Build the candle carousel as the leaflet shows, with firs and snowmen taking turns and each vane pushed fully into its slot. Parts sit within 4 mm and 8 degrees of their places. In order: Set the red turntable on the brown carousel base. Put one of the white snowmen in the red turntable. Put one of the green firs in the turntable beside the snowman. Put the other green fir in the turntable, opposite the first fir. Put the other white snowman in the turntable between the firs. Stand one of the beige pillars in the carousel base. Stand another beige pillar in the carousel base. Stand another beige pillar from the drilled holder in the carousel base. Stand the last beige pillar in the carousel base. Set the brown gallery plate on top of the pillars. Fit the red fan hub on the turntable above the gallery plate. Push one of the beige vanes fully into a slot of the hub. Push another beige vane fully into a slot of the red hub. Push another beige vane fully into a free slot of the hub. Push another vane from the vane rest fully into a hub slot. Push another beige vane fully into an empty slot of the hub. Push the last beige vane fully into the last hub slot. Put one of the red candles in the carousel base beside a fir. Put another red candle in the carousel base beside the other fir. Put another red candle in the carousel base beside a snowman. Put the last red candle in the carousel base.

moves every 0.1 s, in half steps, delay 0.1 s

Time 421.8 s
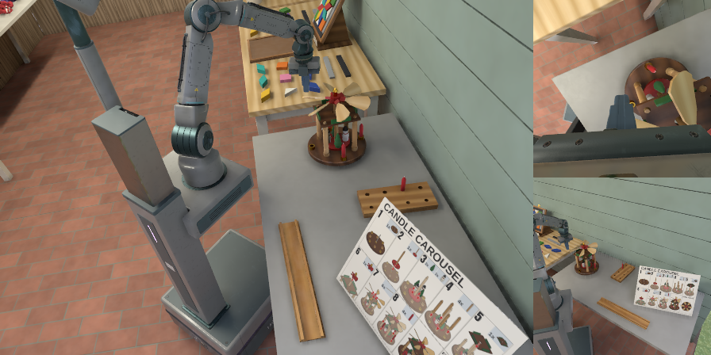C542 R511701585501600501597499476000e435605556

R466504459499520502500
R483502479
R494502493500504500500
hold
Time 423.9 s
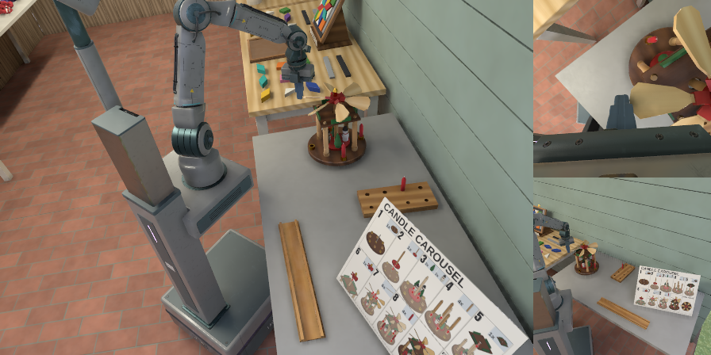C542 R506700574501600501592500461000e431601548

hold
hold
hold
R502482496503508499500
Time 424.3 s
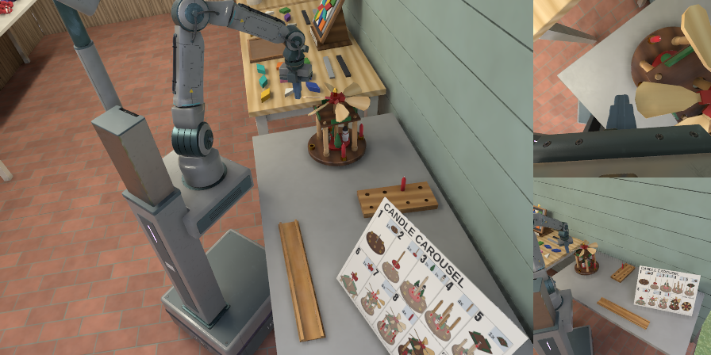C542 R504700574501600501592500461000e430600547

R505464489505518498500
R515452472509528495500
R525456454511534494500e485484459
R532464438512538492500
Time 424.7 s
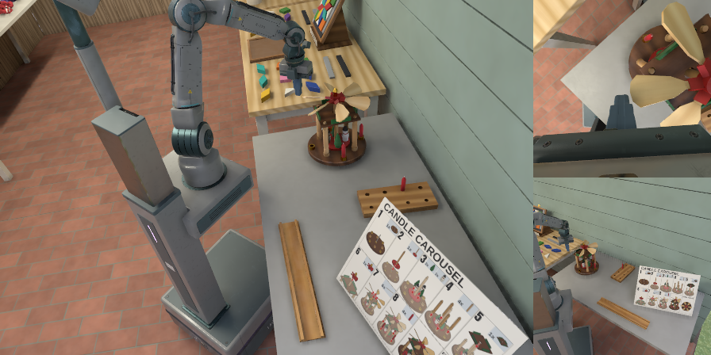C542 R506694572503600504587499451000e429598542

R535474426510538491500
R541484417509540491500
R544490415509540491500
R548496412509538489500
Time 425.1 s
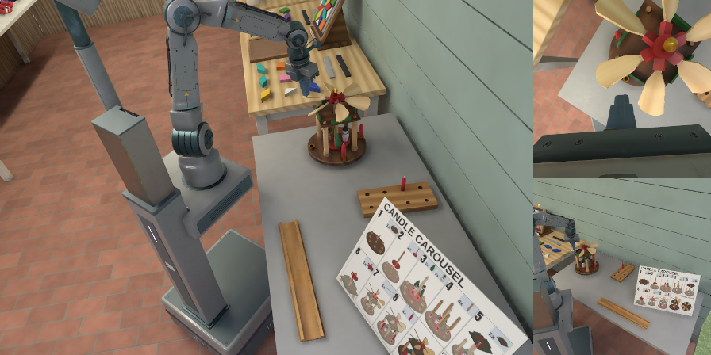C542 R513688557511599510571500429000e427595533

R551502409509538489500
R554510408507538488500
R557516411506538487534
R559524415504538486500e539514526
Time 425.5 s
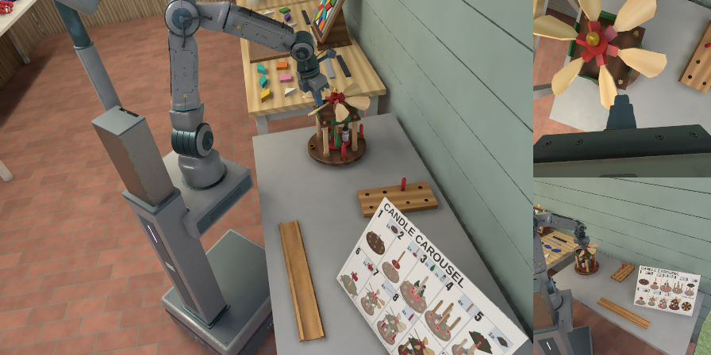C542 R523688539521597512549500413000e430595530

R563532416504540486500e549518533
R568540421504540486500e562524532
R570546426502538486500
R574554432500538485500
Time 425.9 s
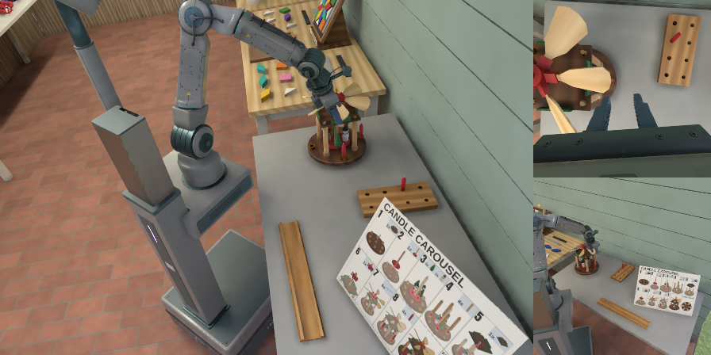C542 R536694521533594507523500403034e440599536

R576560437500538485500
R579564441500538485500
R580568443500538485500
R583572451498538484500
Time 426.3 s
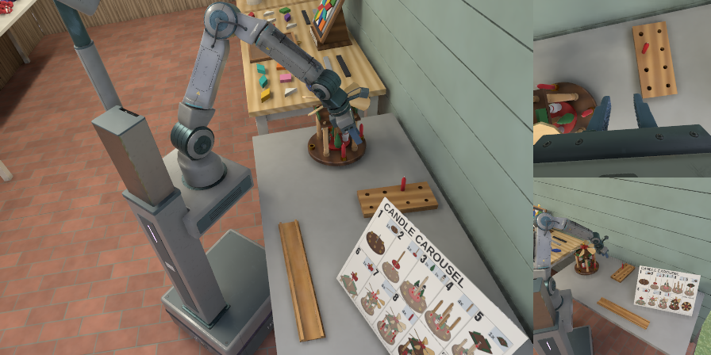C542 R551706507543590497495499400034e457607540

R583576456496538485500e587576525
R582578462496538485500e585588531
R579576465495536487500
R568568471496528489500
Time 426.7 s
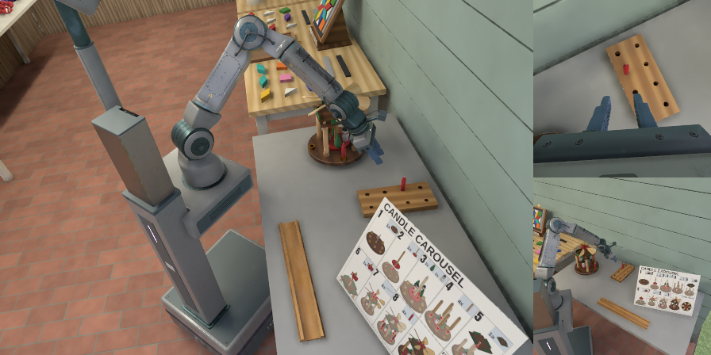C542 R568722497549585483469499405034e476622544

R556562477497518492500
R547562482498510495500
R545566483
R539558486
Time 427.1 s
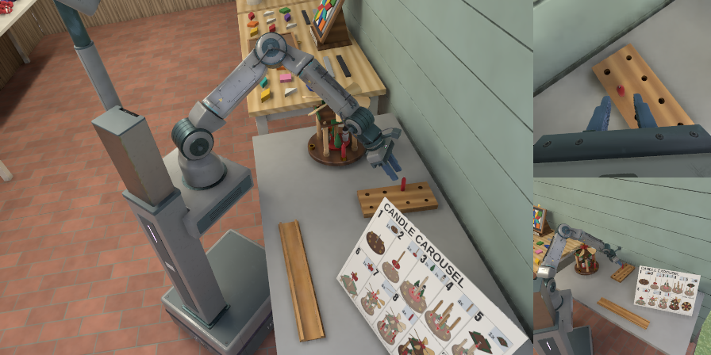C542 R580735491550582473454499411034e488639546

R527542488
R515522496
R504508500
hold
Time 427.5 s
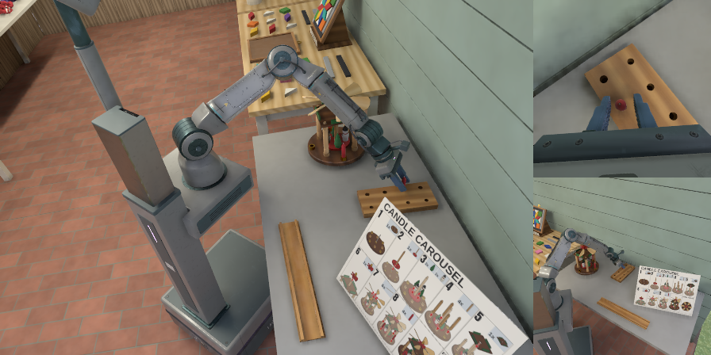C542 R586745488550582473454499411034e494647543

hold
R500500500500500500466
hold
hold
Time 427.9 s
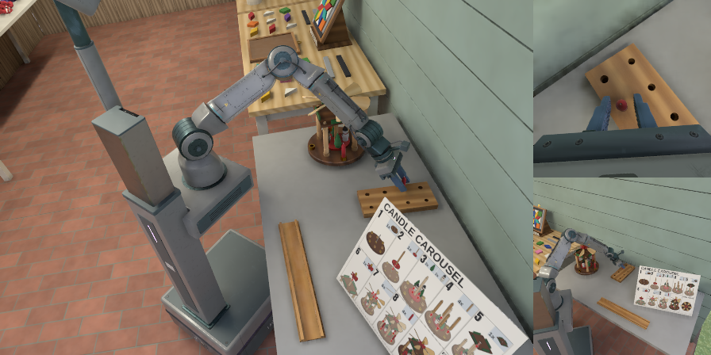C542 R586745489551582473454499411026e494647543

hold
R500496500
R500482500
R499468502
R492454503
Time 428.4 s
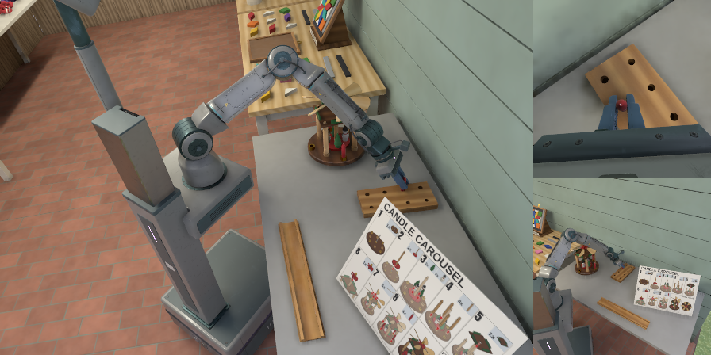C542 R586744489551582473454499411013e494646543

R481446505500498500500e475464513
R454436510500496500500
R427432518500496500500
R405434522500494500500
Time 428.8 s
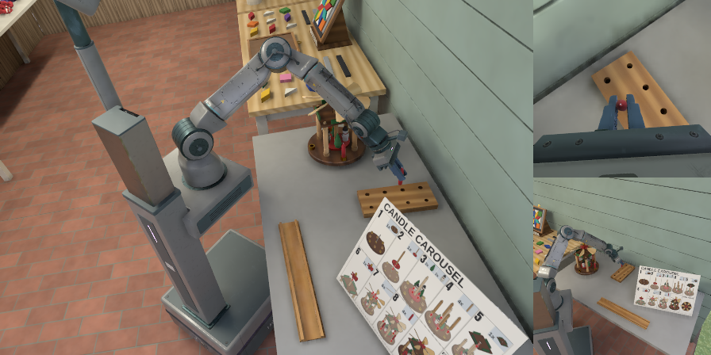C542 R582733490551582474456499410013e488638545

R397440525502494501500
R397446527501494503500
R396450528499494502500
R394454532499494502500e400430499
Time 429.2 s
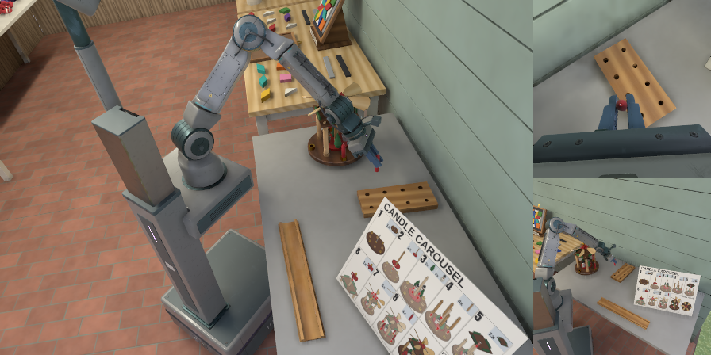C542 R562720495552582476459500409013e471618543

R392456536500494500500e395440504
R396462544500494500500e393450510
R397470551499494502500e392460511
R405480557e398472518
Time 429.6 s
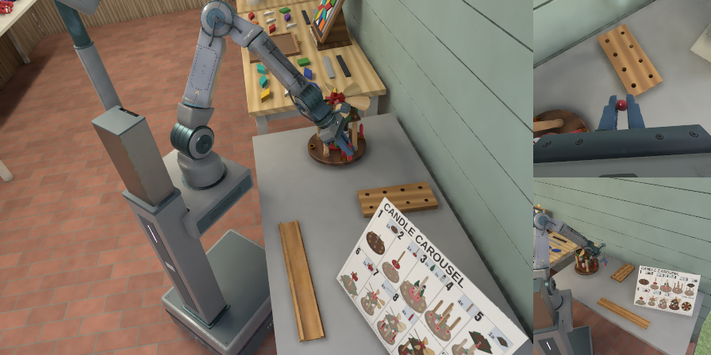C542 R540711502554582479463500407013e449604542

R413488562499496502500
R424500574500496500500
R429512587500494500500
R438526595500494500500
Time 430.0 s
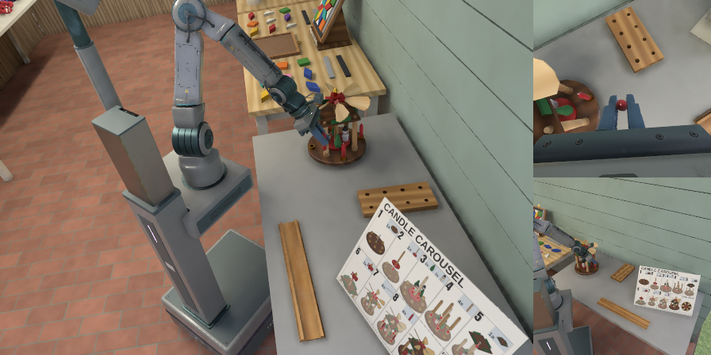C542 R522708515554582481467500406013e429600547

R449538600500492500500
R466552601500490500500
R480562600499486502500
R497568591499484502500
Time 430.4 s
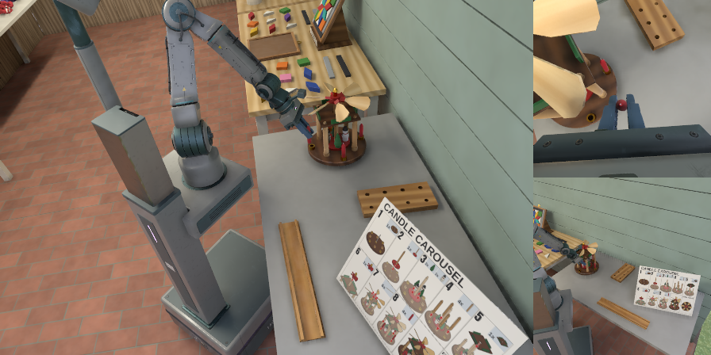C542 R512715536555582484472500404013e420603557

R509570583502482501500e580510496
R520564568504482502500e589510487
R523550552504484502500
R518530530502488501500
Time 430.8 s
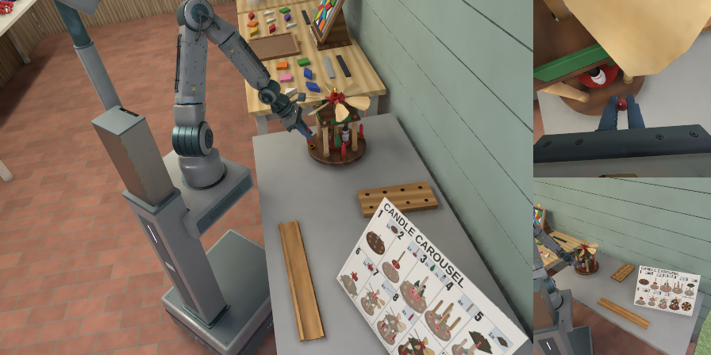C542 R513730553556582490483499401013e433607559

R508512512
hold
hold
hold
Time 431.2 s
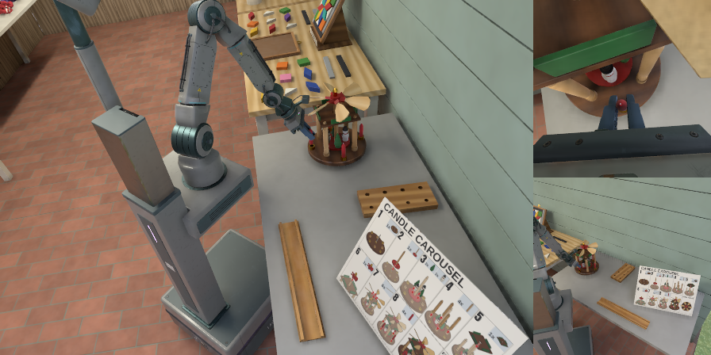C542 R515734557556582493488500401013e439608558

hold
hold
R501500498
hold
R501500498
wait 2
R500508500
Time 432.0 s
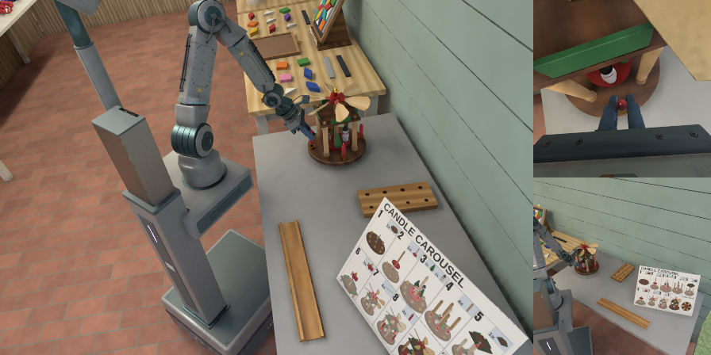C542 R515734556556582493488500401013e440608558

R501518503
R502524501
R500522500
R500518500
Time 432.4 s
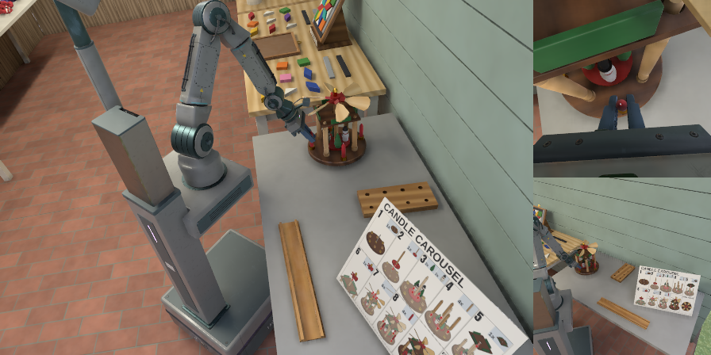C542 R515738556556582493489500401013e443610558

R500518500
R500512500
hold
hold
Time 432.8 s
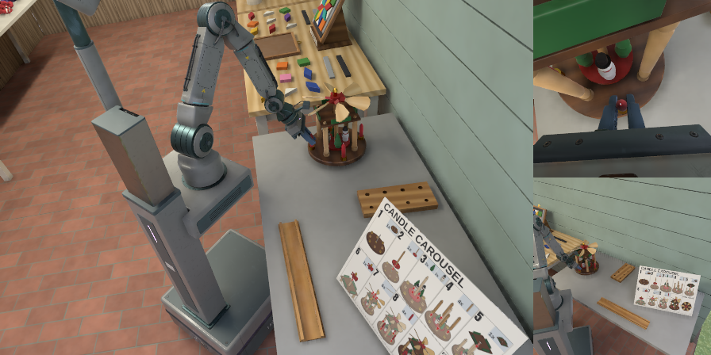C542 R515740556556582493488500401013e446611559

R500502500500500500517
hold
hold
hold
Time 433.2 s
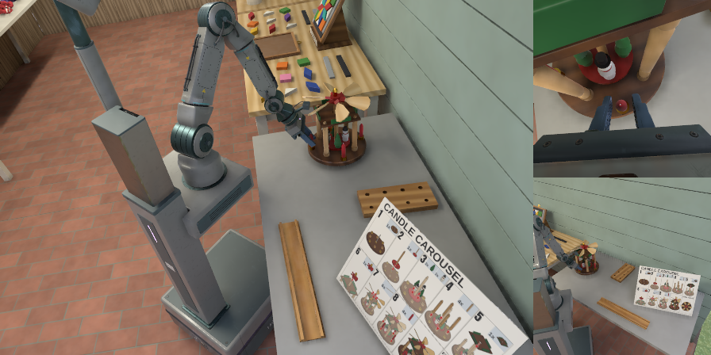C542 R515740556556582493488500401030e446611559

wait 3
R487480501500500500534
R472458503
R463448504
R468454503
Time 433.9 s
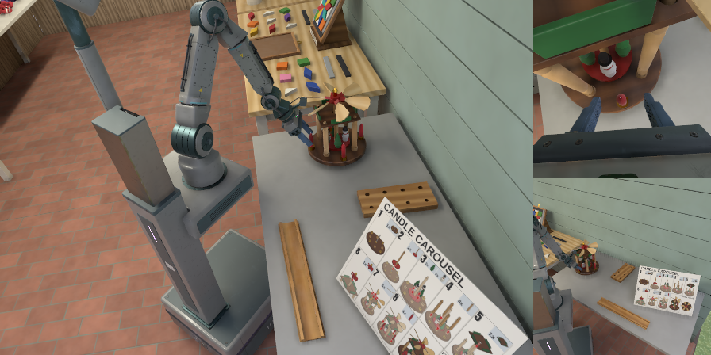C542 R512735557556582493489500401064e441609558

R481472503
hold
hold
hold
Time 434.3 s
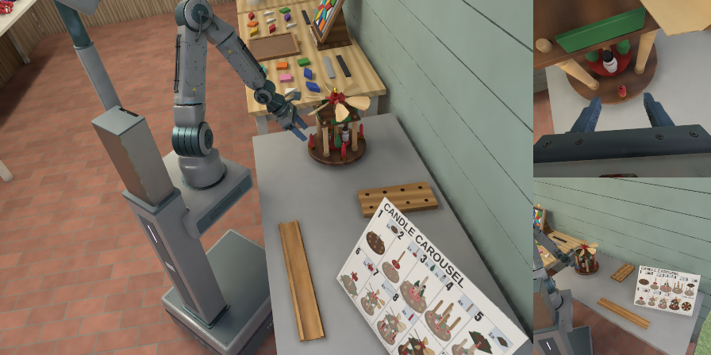C542 R508730557556582493488500401064e430605558

hold
hold
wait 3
R479500517500500504500
R458502532500500509500
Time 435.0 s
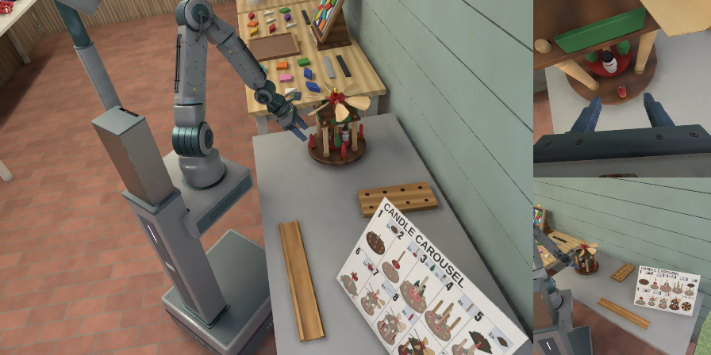C542 R508730557556582493488500401064e430606558

R436502546502500514500
R428502549502500516500
R433500547502500514500
R445500541501500512500
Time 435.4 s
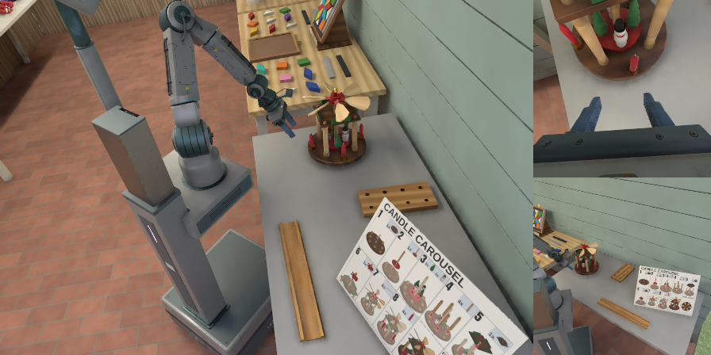C542 R495730567548588495489500401064e414610568

R468502523
R490502509500500504500
hold
hold
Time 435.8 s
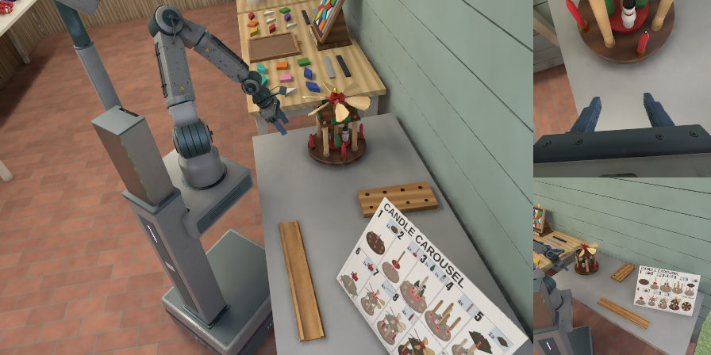C542 R489730571544590495488500401064e403614572

R500500500
hold
hold
hold
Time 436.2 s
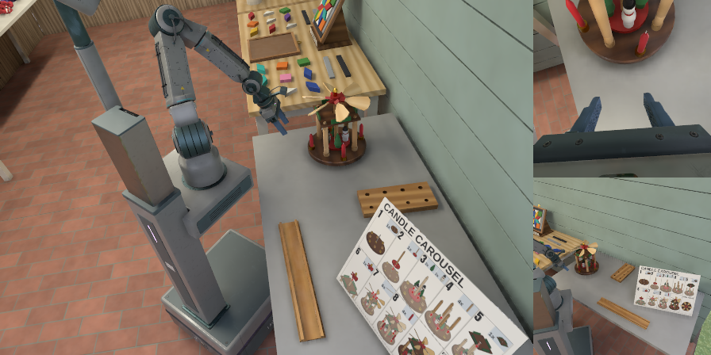C542 R489730571544590495488500401064e403614572

hold
hold
hold
hold
